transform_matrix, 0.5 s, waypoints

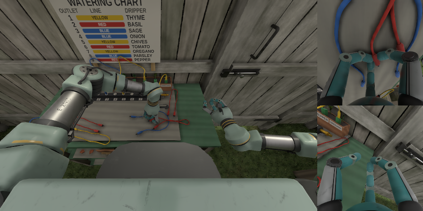R 478 -302 162, 97 9 -22, 9 -100 0, 17, tips 0 -34 147, 8 4 147, -6 4 146. L 454 48 12, -13 11 -99, -81 -59 4, 7, tips 0 25 131, 5 2 132, -4 -1 132. Base. Head 0 53. Camera 100 -2 632, 60 0 -80, 0 -100 0
right matrix: 0.216 0.094 0.972 0.478 0.023 -0.996 0.091 -0.302 0.976 0.002 -0.217 0.162; gripper: 0.017; thumb: 0.000 -0.034 0.147; index: 0.008 0.004 0.147; middle: -0.006 0.004 0.146
left matrix: 0.577 -0.806 -0.131 0.454 -0.799 -0.591 0.112 0.048 -0.168 0.041 -0.985 0.012; gripper: 0.007; thumb: 0.000 0.025 0.131; index: 0.005 0.002 0.132; middle: -0.004 -0.001 0.132
base: 0.000 0.000 0.000
head: -0.002 0.921

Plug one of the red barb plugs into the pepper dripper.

right matrix: 0.216 0.094 0.972 0.478 0.023 -0.996 0.091 -0.303 0.976 0.003 -0.218 0.162; gripper: 0.016; index: 0.007 0.004 0.147; middle: -0.005 0.003 0.145
left matrix: 0.566 -0.813 -0.135 0.451 -0.809 -0.580 0.101 0.046 -0.161 0.052 -0.986 0.018; gripper: 0.017; thumb: 0.000 0.018 0.128; index: -0.014 0.008 0.115; middle: 0.014 0.008 0.115
head: 0.000 0.920
